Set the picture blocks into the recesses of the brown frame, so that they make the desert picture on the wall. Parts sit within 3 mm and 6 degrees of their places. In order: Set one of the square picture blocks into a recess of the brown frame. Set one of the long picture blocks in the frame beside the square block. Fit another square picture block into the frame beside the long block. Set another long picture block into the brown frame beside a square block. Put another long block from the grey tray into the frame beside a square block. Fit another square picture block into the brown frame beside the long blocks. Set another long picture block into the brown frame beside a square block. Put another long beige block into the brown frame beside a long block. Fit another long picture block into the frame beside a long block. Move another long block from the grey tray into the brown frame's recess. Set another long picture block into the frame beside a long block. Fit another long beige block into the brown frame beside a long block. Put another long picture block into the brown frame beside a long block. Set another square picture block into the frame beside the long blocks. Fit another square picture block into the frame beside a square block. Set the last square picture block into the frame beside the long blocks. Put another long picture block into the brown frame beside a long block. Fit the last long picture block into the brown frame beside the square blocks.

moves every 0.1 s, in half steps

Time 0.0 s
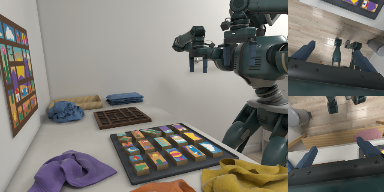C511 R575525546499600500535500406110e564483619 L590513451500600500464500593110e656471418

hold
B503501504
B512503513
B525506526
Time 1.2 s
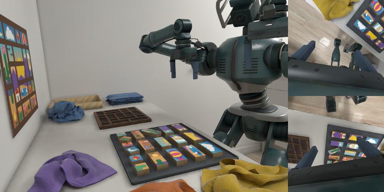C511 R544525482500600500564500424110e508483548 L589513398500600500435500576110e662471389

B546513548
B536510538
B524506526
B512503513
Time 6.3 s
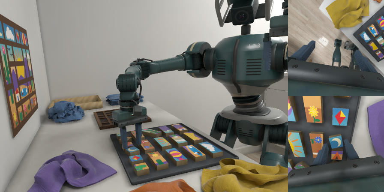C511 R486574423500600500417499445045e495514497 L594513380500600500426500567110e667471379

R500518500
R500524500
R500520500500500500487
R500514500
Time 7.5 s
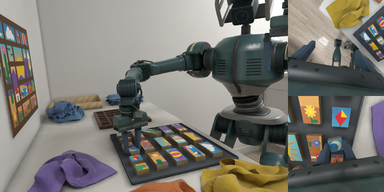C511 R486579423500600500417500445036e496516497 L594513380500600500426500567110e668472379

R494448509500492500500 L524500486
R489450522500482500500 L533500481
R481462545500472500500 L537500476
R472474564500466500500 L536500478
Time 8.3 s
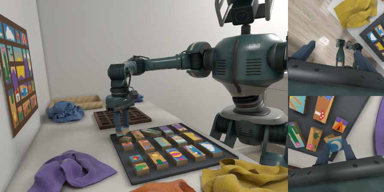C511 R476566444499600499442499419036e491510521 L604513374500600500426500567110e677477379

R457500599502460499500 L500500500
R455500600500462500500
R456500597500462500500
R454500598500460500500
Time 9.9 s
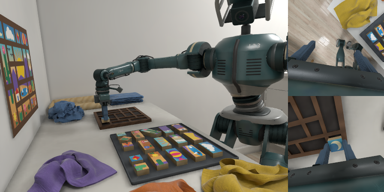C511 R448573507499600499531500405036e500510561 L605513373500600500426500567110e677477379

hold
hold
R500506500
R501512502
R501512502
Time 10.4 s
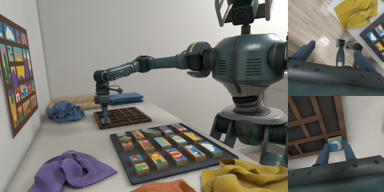C511 R448575507499600499531500405036e500511561 L605513373500600500426500567110e677477379

R500510500
R500508500
R500510500
R500510500
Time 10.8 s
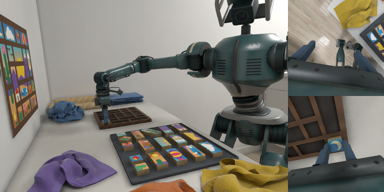C511 R448576507499600499531500405036e500511561 L605513373500600500426500567110e677477379

R500510500
hold
hold
hold
R500500500502500499510
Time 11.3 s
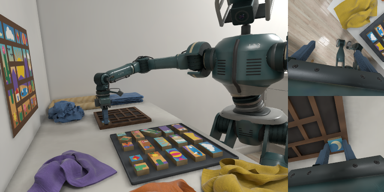C511 R448578507499600499531500405036e500511561 L605513373500600500426500567110e677477379

R500500500502500499503
R499492498500500500500
R500478500
R505466497500498500500
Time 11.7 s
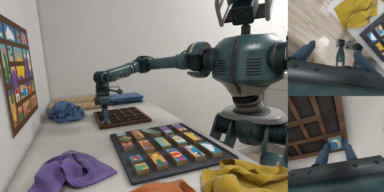C511 R448576507499600500531500405039e500511561 L605513373500600500426500567110e677477379

R512464489500496500500
R527470476500488500508
R544476462500480500500e498490501
R562486449500474500500e498492497
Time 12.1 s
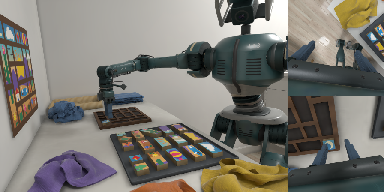C511 R455569501499600500541500409047e500509561 L605513374500600500426500567110e677476379

R574494438500470500500e493496490
R579500432500466500500
R583500430499464498500
R584500431500464497500
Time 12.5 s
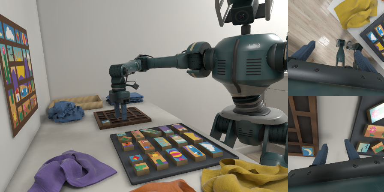C511 R470568488499600499560500420047e498509558 L605513373500600500426500567110e677477379

R582500433502466499500
R581502431500466500500
R581502431499466498500
R581500431499464498500
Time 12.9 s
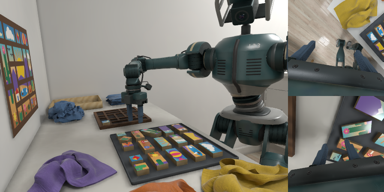C511 R490569472499600500580500441047e494511548 L605513374500600500426500567110e677477379

R583498430500464500500e481498428
R581500431500466500500
R581500431499466498500
R581500431499464498500
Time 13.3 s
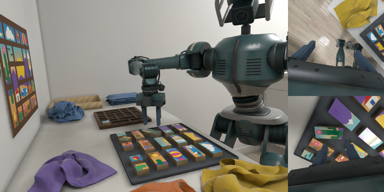C511 R507568457500600500593500463047e491511532 L605513374500600500426500567110e677477379

R581500431500464500500
R581500431500466500500
R581500431500466500500
R581500431499466498500
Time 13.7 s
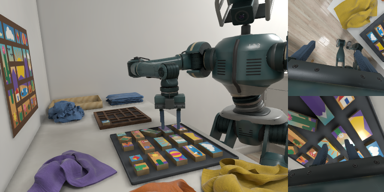C511 R524568442499600500599501488047e492512512 L605513373500600500426500567110e677477379

R581500431499464498500e524500402
R583502430500464500500e532496399
R581508431500466500500
R576516434500468500500
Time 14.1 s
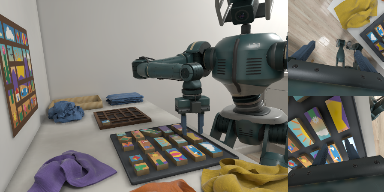C511 R542570427500600500599500514047e498513491 L605513373500600500426500567110e677476379

R567520443499470498500
R554520455497476500500
R534518471497486500500
R519514485500492500500
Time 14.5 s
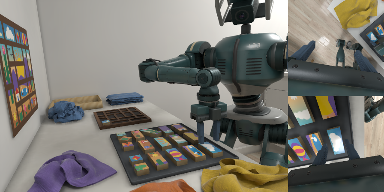C511 R552574419500600500596500529047e506515478 L605513373500600500426500567110e677476379

hold
hold
hold
R500500500
R500502500
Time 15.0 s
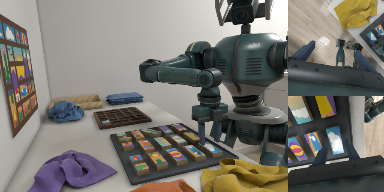C511 R552574418500600500595500530047e506515477 L605513374500600500426500567110e677476379

R500510500
R500520500
R500524500
R500522500500500500485
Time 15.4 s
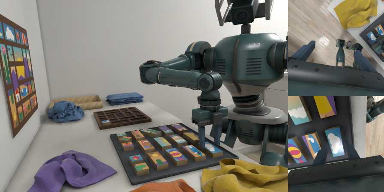C511 R552578418500600500596500530047e507517478 L605513373500600500426500567110e677476379

R500514500
R500506500
hold
hold
R500502500500500500495
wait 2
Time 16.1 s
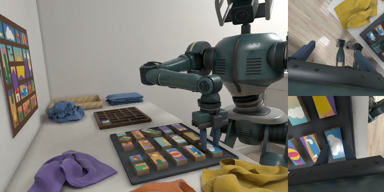C511 R552579418500600500596500530036e507518477 L605513374500600500426500567110e677476379

R500482500
R498460501500502500500
R495448503500510500500
R493452507500518500500
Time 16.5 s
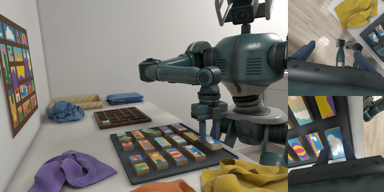C511 R552573419500600500596500527036e506515478 L605513373500600500426500567110e677476379

R485462513500526500500
R476474522500534500500
R466488531500538500500
R460496538500538500500
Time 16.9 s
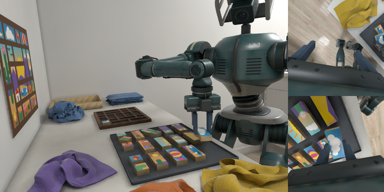C511 R546567424500600500600500501036e502512483 L605513373500600500426500567110e677476379

R455500544500538500500
R451500549500540500500
R448500551502538499500
R448500551502538499500
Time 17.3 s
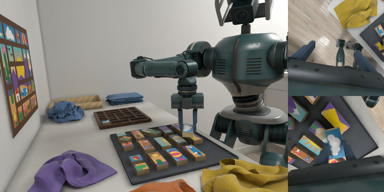C511 R535567434500600500596500473036e496512496 L605513374500600500426500567110e677476379

R448500548500538500500
R448500548501538502500
R450500550503538500500
R450500550502538499500
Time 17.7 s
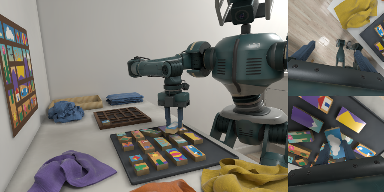C511 R526567443500600500586500450036e492512510 L605513373500600500426500567110e677476379

R448500551500538500500
R450500550500538500500
R447500550500538500500
R448500548500538500500
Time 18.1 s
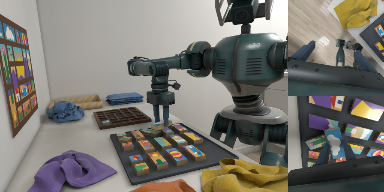C511 R515567454500600500569500427036e491512526 L605513373500600500426500567110e677476379

R448500548501538502500
R450500550501538502500
R448500551500536500500
R447500550500538500500
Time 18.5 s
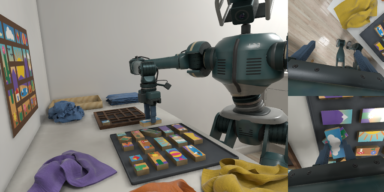C511 R504567465500600500546500411036e492511539 L605513373500600500426500567110e677476379

R447500550500538500500
R448500548500538500500
R450500550500538500500
R448500548501538502500
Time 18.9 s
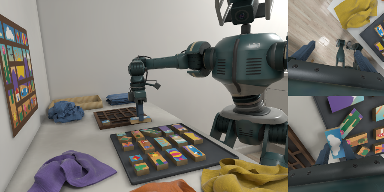C511 R491567477500600499516499401036e495511551 L605513373500600500426500567110e677476379

R448500548501538502500
R447500550500538500500
R448500551500538500500
R450500550500538500500
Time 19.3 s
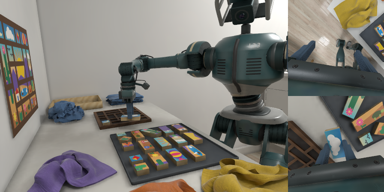C511 R480567488500600499488499401036e499510560 L605513374500600500426500567110e677476379

R448500548500538500500
R447500550500538500500
R447500550501538502500
R450500550501538502500
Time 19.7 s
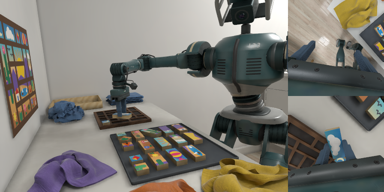C511 R469567498500600500460499408036e502509565 L605513374500600500426500567110e677476379

R448500548500538500500
R447500550500538500500
R448500548501536502500
R450500550501536502500
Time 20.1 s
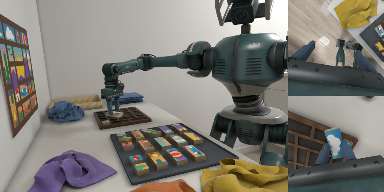C511 R458567509500600500437500423036e504508568 L605513373500600500426500567110e677476379

R450498550500538500500
R448500548500538500500
R451500544501538502500
R457502540501538502500
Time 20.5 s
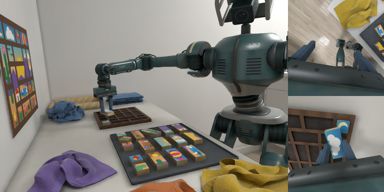C511 R449567518500600500420500441036e505508568 L605513374500600500426500567110e677476379

R465508534500538500500
R472516527500536500500
R481524518501530502500
R488528511501524502500
